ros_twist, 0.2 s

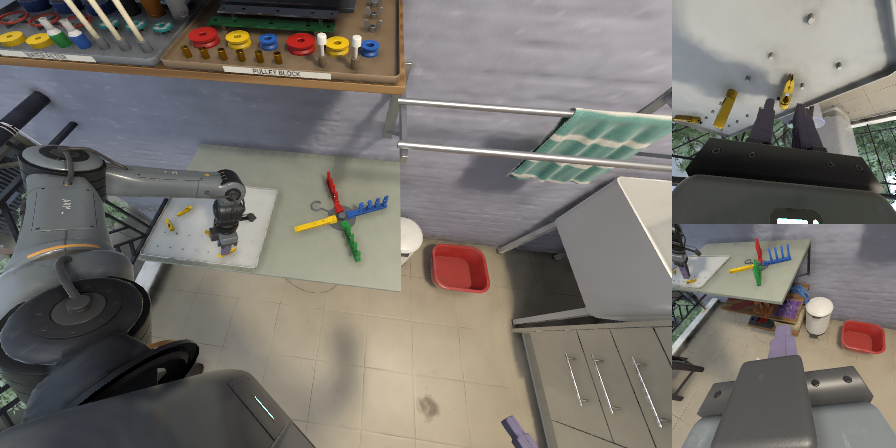R 310 -327 229, 49 76 -43, 84 -55 0, 0. L 178 535 50, -44 17 -88, -36 -93 0, 28. Base. Camera 209 40 805, 35 29 -89, 63 -77 0

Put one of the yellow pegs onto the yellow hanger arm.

right_twist: {linear: {x: 0.000, y: 0.000, z: 0.000}, angular: {x: 0.00, y: 0.00, z: 0.00}}
right_gripper: {position: 0.000}
left_twist: {linear: {x: -0.025, y: 0.006, z: -0.055}, angular: {x: 0.00, y: 0.00, z: 0.04}}
left_gripper: {position: 0.028}
cmd_vel: {linear: {x: 0.000, y: 0.000}, angular: {z: 0.00}}
